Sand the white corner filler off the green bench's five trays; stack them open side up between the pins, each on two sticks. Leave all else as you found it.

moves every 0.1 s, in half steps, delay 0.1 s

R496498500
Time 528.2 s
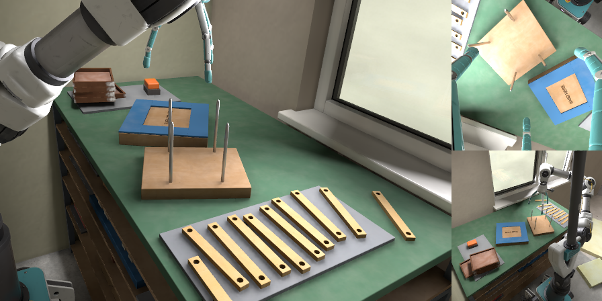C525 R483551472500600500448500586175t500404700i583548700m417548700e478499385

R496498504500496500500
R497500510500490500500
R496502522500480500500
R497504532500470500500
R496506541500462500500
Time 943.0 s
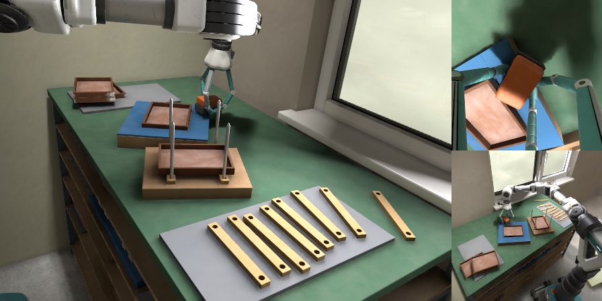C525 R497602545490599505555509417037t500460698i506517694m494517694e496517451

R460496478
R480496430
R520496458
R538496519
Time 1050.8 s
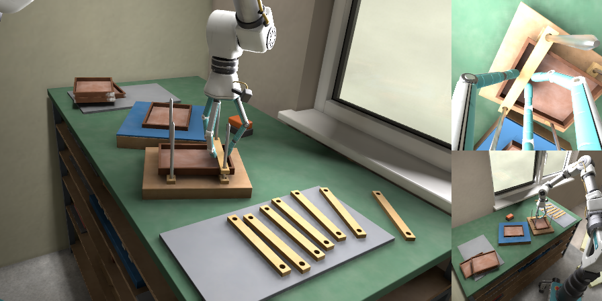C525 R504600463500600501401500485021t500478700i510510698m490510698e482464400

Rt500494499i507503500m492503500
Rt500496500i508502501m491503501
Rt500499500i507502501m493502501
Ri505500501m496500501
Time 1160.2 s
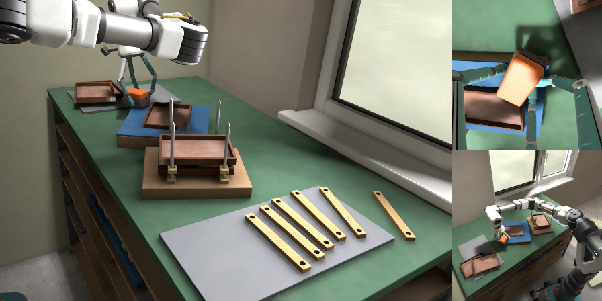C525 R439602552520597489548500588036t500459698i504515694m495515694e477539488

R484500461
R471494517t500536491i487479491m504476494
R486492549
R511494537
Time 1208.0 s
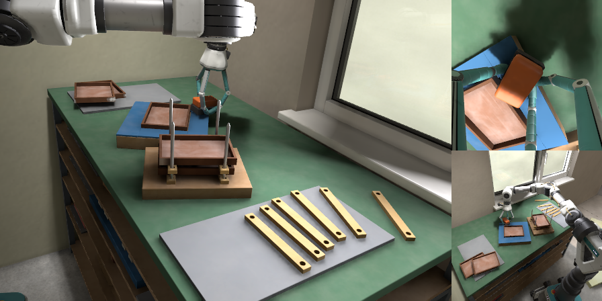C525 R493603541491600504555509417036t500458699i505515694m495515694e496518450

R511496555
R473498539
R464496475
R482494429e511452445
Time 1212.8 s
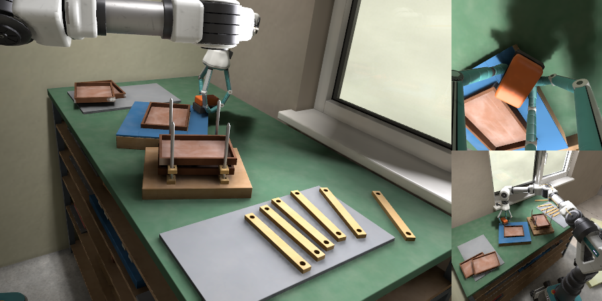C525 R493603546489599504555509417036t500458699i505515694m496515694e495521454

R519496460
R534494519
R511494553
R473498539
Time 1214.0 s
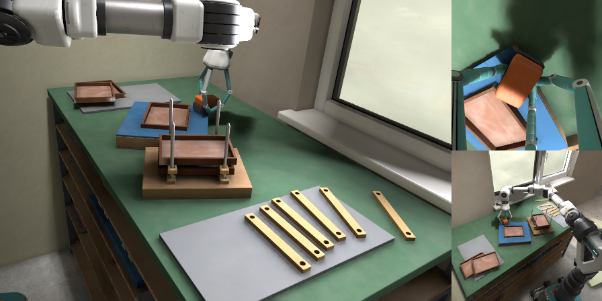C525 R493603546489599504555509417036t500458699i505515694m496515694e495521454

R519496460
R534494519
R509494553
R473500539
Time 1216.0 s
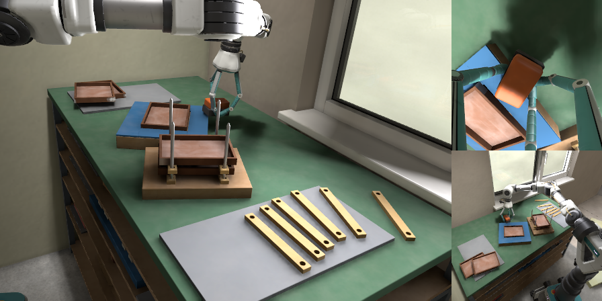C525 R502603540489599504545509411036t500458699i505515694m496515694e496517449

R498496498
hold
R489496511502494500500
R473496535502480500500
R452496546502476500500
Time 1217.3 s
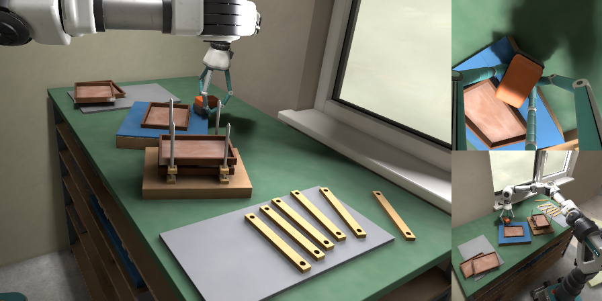C525 R495602543489599504555509417036t500458699i505515694m496515694e496519452

R471496442
R502496438
R529496491500498500500
R524494542
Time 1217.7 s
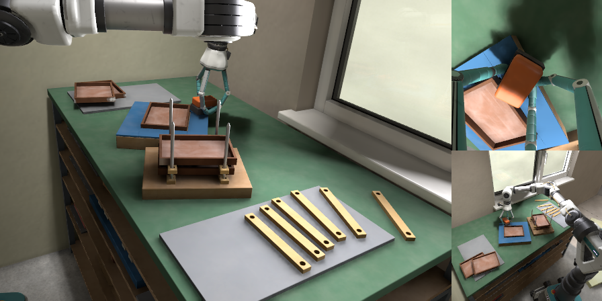C525 R493603541489599504554509417036t500458699i505515694m496515694e496516449

R489496555
R465498507
R471496442
R500496438
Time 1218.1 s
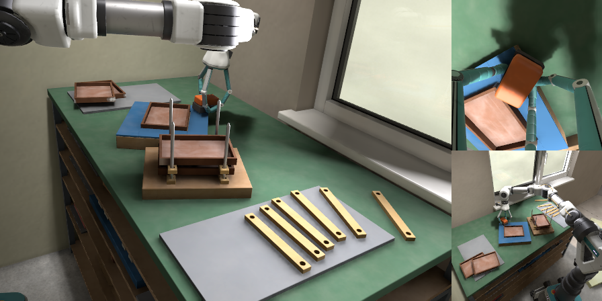C525 R493603547489599503555509417036t500458699i505515694m496515694e495522454

R529496491
R524494542
R489498555
R465498509
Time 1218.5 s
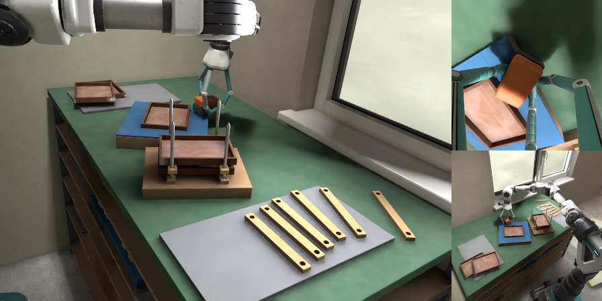C525 R495602544489599504555509417036t500458699i505515694m496515694e496519452

R471496444
R509496427500508500500
R552496455498518502500
R570494494498522500500
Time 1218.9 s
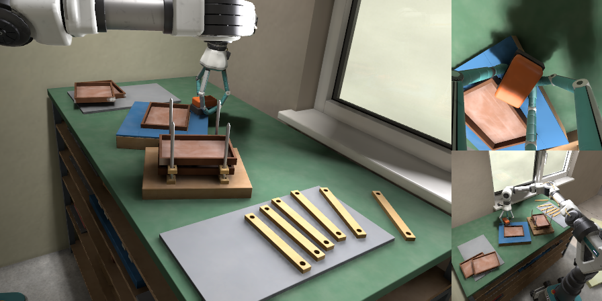C525 R493603541490599504554509417036t500458699i505515694m496515694e496516449

R557496511498518500500
hold
hold
hold
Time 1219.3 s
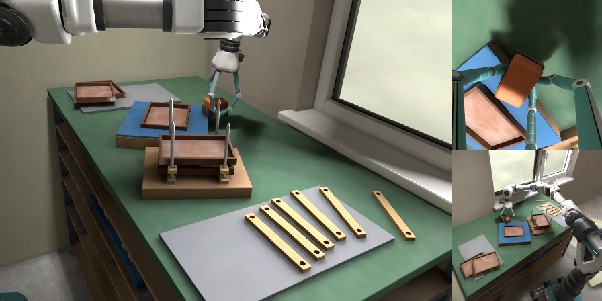C525 R502603541489599503546508411036t500458699i505515694m496515694e496516450

hold
R480494520502488500500
R461494540502478502500
R438496544502478502500
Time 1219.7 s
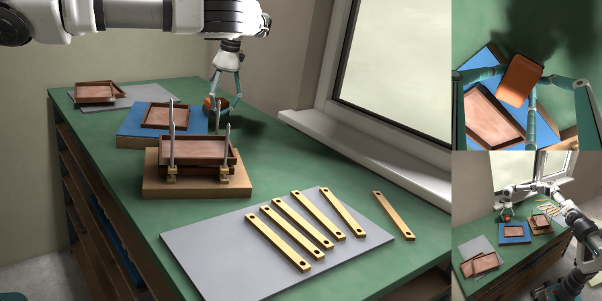C525 R502603541489599504546508412036t500458699i505515694m496515694e496517450

R432498526
R448498475
R478498438
R513496463
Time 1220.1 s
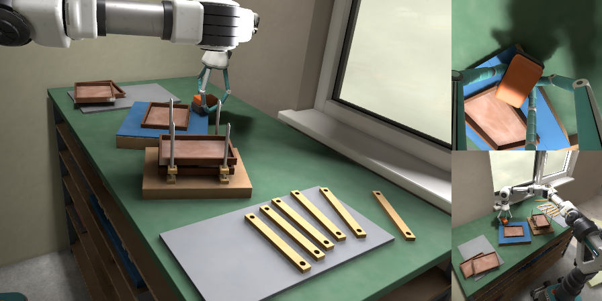C525 R492603546489599503554509417036t500458699i505515694m496515694e495521454

R529494515
R508494545
R477498534
R466498479
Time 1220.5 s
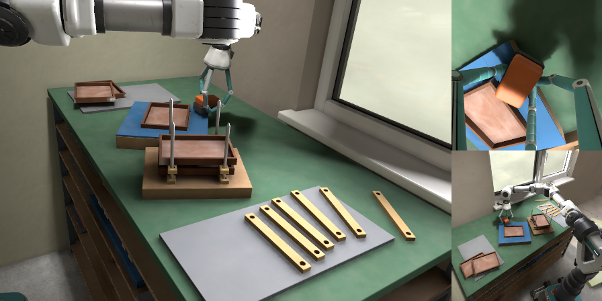C525 R495602545488599503555509417036t500458699i505515694m496515694e495521453

R484496435500502498500e510444453
R529496439500512498500
R564494472498520500500
R566494498498520500500
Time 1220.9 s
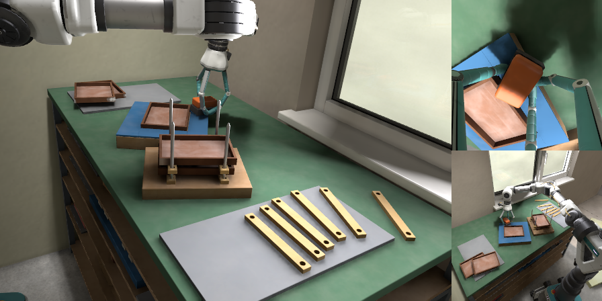C525 R493603540489599503553509416036t500458699i505515694m496515694e496515449

R543498504
R516498501
hold
hold
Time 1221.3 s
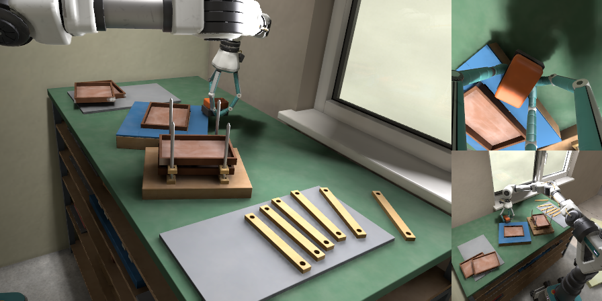C525 R501603540489599503545508411036t500458699i505515694m496515694e496516449

hold
hold
R488484503502496498500
R477474510502490498500
R456466524500480498500
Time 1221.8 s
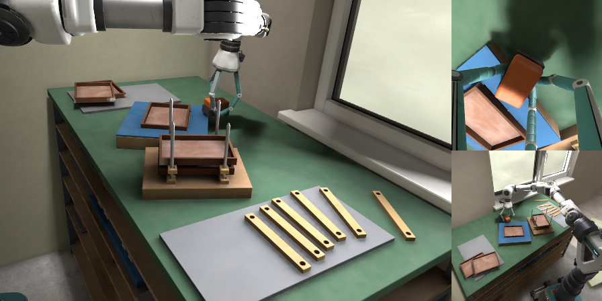C525 R501602540489599503546508411036t500458699i505515694m496515694e496516449

R437466538500470498500
R422474549498462496500
R413482558498458496500
R409488560497458494500
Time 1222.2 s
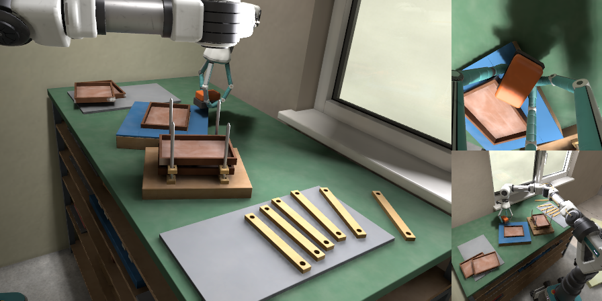C525 R493598546490600502558507419036t500458699i505515694m496515694e495522455

R407492561499458494500
R407494559499456494500
R409500554500456496500
R414508544500458496500
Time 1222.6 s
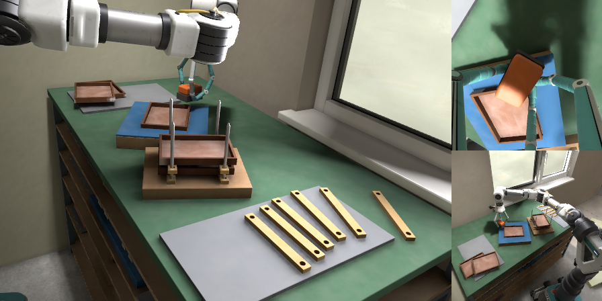C525 R479597556493600499576504435036t500458699i505515694m496515694e490532467

R422518529500464496500
R439522510500472498500
R457524496500480498500
R475516492500488500500
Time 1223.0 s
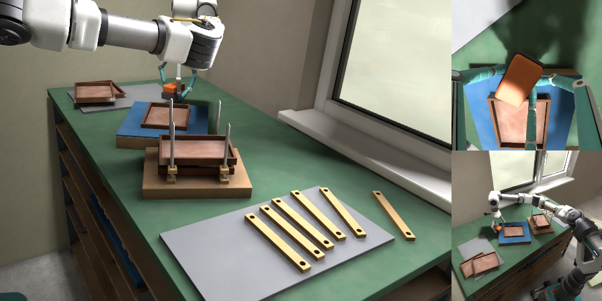C525 R466600562496600497589502454036t500458699i505515694m496515694e485538477

hold
hold
hold
hold
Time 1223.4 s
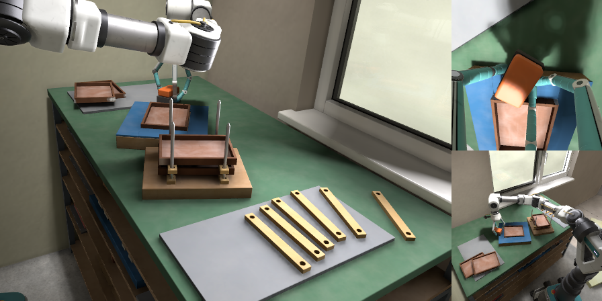C525 R463602561496600496591502458036t500458699i505515694m496515694e484539477

R534496499500508500500
R568494502498516500500
R597494503498522500500
R600494501498522500500
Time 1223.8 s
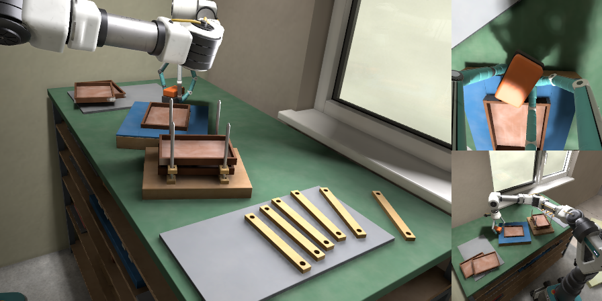C525 R469602562496600496589502454036t500458699i505515694m496515694e485538476

R577494485500516500500
R544494472
R495498468
R462500479
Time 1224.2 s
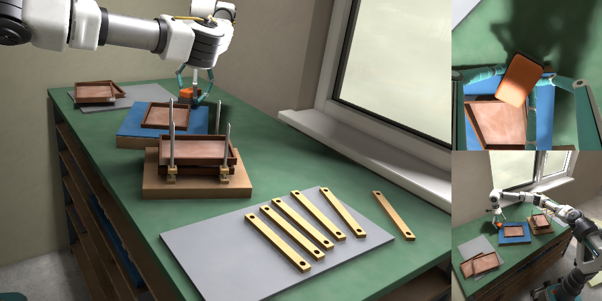C525 R481602560495600496584502446036t500458699i505515694m496515694e486536474

R474500502
R506496520i483481490m509480493
R527492510
R521494490
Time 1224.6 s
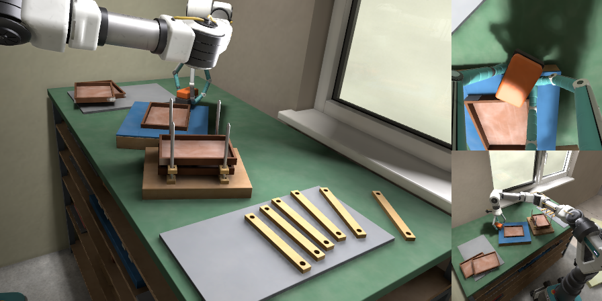C525 R479602560495600496584502446036t500458699i506515694m497515694e487536473

R488498475m511479492
R462498479
R474498504
R506496520m508479493
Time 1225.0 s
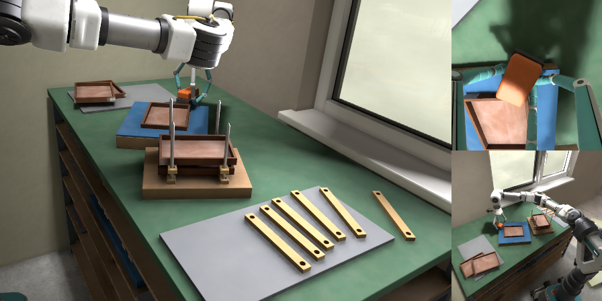C525 R478602559495600496584502446036t500458699i506514694m498515694e488536472

R527492510
R523494488i485481491m511478492
R490498475
R462500479
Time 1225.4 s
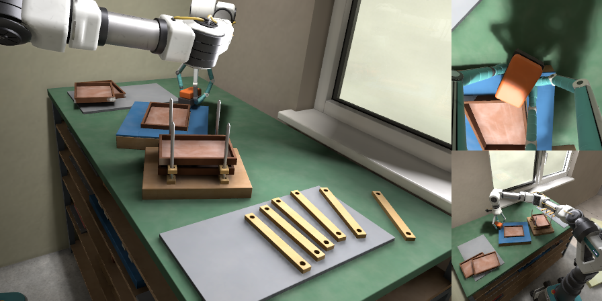C525 R481602559495600496584502446036t500458699i505515694m497515694e487536473

R474498504
R504496522498500500500i481481490m506478494
R527492510
R521494488i484481491m509477493
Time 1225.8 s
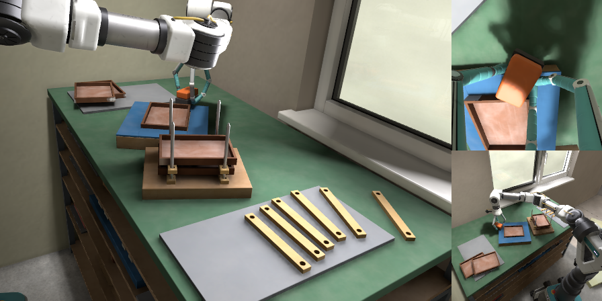C525 R479602561495600496584502446036t500458699i505515694m497515694e487536473

R490498475i486481491m511477492
R462498479
R474498504
R506496520i484482491m508478493
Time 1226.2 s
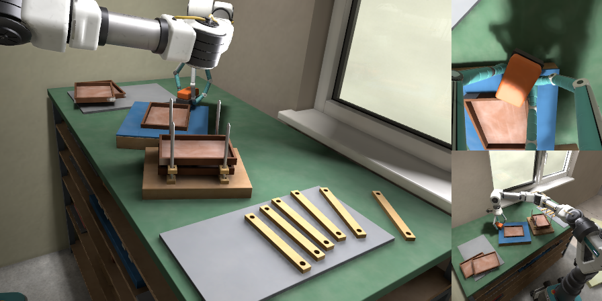C525 R478602559495600496584502446035t500458699i506514694m498514694e487536472

R527492510
R521494488m510477492
R488498475
R462500479
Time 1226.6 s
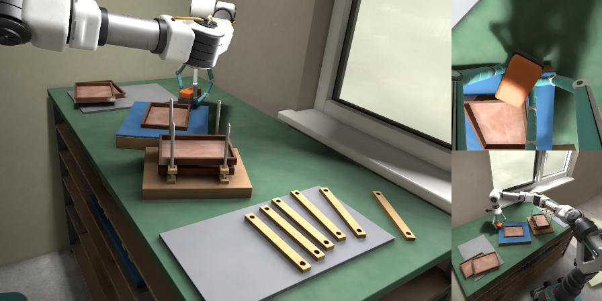C525 R481602559495600495584501446035t500458699i505514694m496515694e486536474

R474498504
R506496520m508477493
R527492510
R523494488i486481491m510476492
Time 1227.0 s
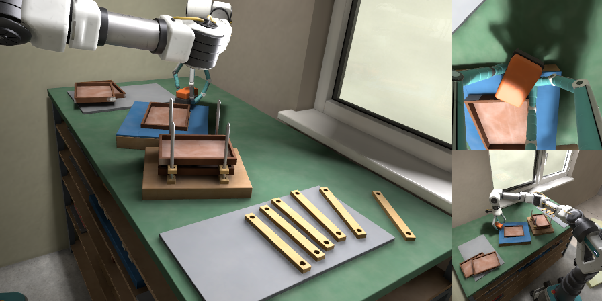C525 R479602560495600495584502446035t500458699i505514694m496515694e487536473

R490498477
R462500481
R474498504
R504496520i483482491m506476493
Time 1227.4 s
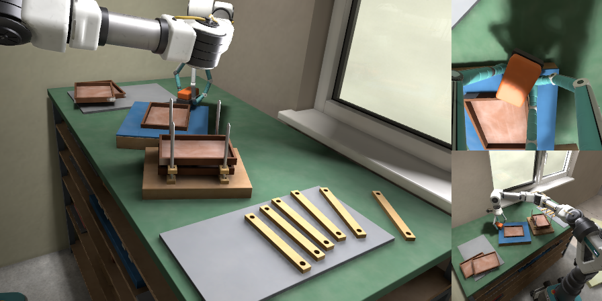C525 R478602559495600496584502446035t500458699i506514694m498515694e487536472

R527492510
R521494488i485482491m509476492
R490498477
R462500479
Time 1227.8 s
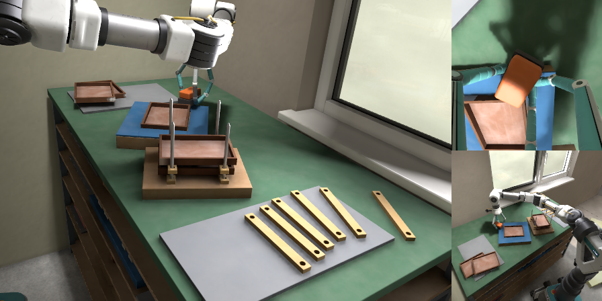C525 R481602559495600495584501446035t500458699i504514694m496515694e486536474

R474498502
R506496518
R527492510
R523494492
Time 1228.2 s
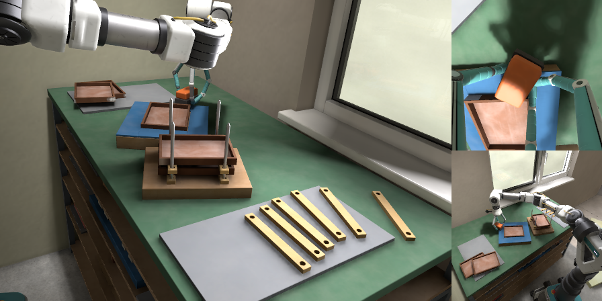C525 R479602560495600495584502446035t500458699i504514694m496515694e487536473

R496498478
R470500481i487481492m510475492
R460500506
R460498526
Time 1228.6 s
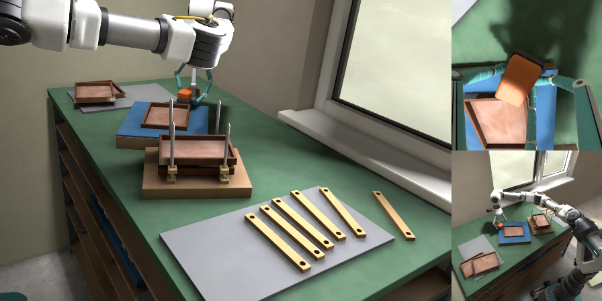C525 R479602559495600496584502446035t500457699i505514694m497514694e487536472

R452494526502492500500
R439494512502484500500
R427494494502478500500
R426494487502478500500
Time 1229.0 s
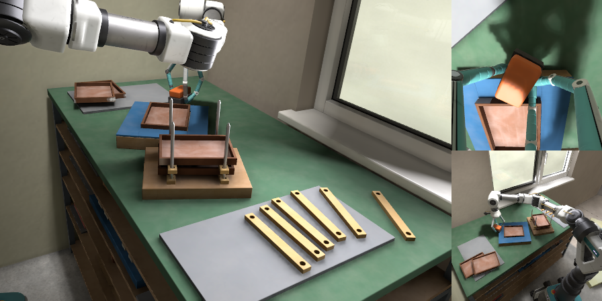C525 R471602562496600496587502451035t500458699i505514694m496514694e485538476

R445496489502484500500
hold
hold
hold
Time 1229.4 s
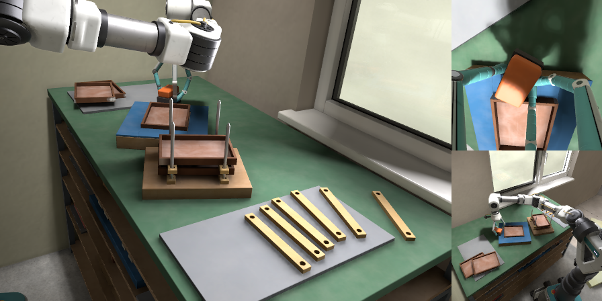C525 R463602561496600496591502458035t500458699i505514694m496514694e485539476

hold
R534496501494510503500
R569494504490518505500
R599494507487526507500
R601494503487526507500
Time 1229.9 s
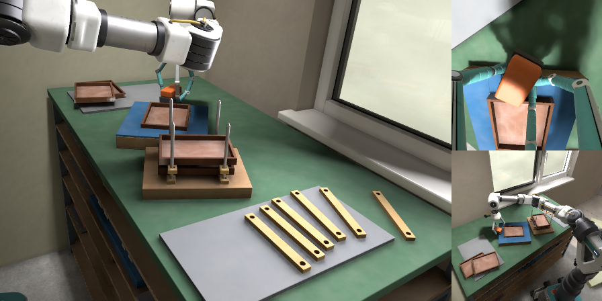C525 R467602561495600494589502455035t500458699i505514694m496514694e484539477

R577494487490520505500
R543496470m509474491
R497500468
R464502477
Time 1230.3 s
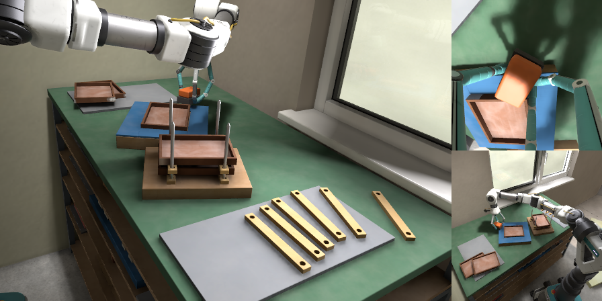C525 R481602560490599488583502444035t500458699i505514694m496514694e484538478

R474500502
R504494518i484483491m505475493
R525490508
R523492490i487482492m509474492
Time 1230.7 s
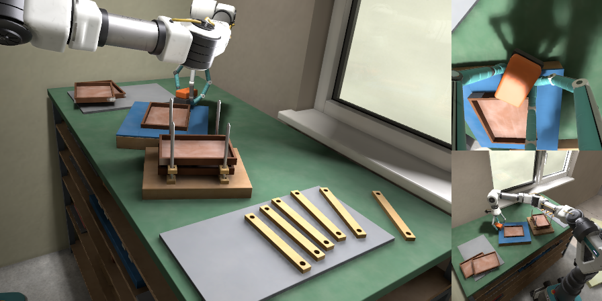C525 R478602559490599489583502444035t500457699i504514694m496514694e484538478

R492500477
R464502481
R458502504
R462496524500498500500i485483491m505475493
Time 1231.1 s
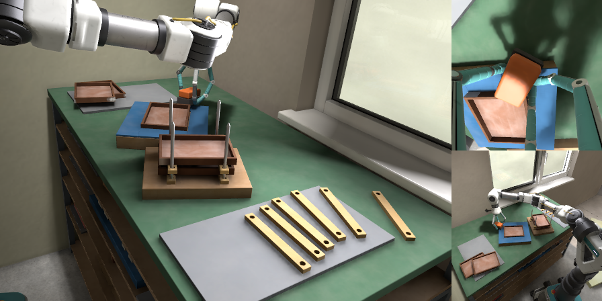C525 R480602559491599489583502444035t500457699i506513695m498514694e485537476

R456492524504492498500
R441494511510482495500i488483492m509474492
R425496495513476493500
R424494485515474493500
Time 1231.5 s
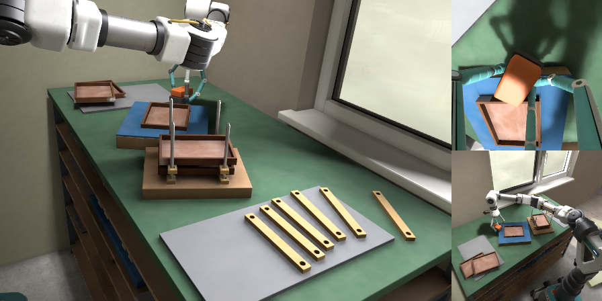C525 R473602562492599490585502447035t500457699i504514694m495514694e483539479

R443496487512480495500
hold
hold
hold
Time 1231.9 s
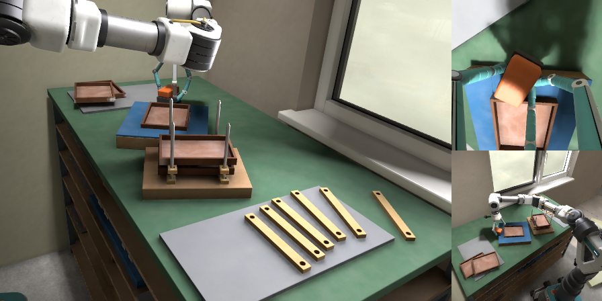C525 R463602561497600496591501458035t500457699i504513694m495514694e485539476

hold
R498494500500494502500
R496496504500486502500
R493496509500474502500
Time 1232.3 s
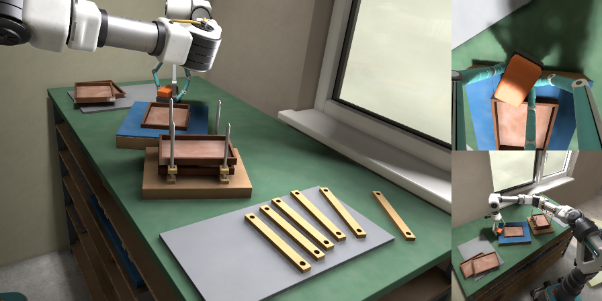C525 R463602561496600496592502460035t500457699i504514694m495514694e485539476

R489496513500466502500
R487496515500458502500
R485496517500454502500
R487496517500452502500i489482493m510474491
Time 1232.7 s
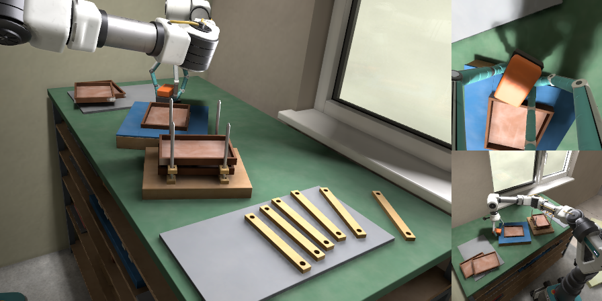C525 R461602563495600495598503478035t500457699i504514694m495514694e483539479

R487496517500452502500
R485496517500452502500
R485496517500452502500
R485498517500452502500
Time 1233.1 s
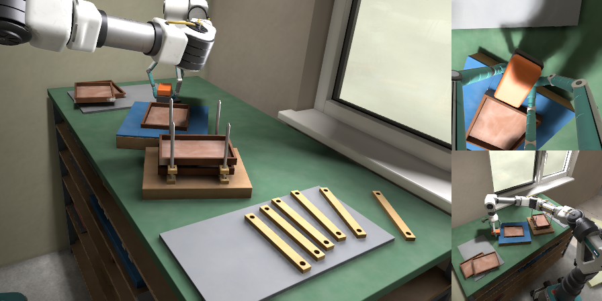C525 R460602567496600494600505506035t500457699i504513694m495514694e480540483

R487496517500452502500
R487496517500454502500
R487496515500458502500
R489496513502466502500
